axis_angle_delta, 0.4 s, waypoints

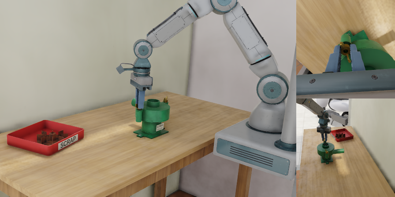R 482 283 141, 0 0 -100, 89 -46 0, 17. Base. Camera -474 1437 574, 60 -76 -26, -77 -63 6

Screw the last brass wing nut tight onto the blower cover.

position: 0.1 0.1 0.5; rotation: 0.92 0.27 0.27 0.1; gripper: 4.4
base: 0.0 0.0 0.0
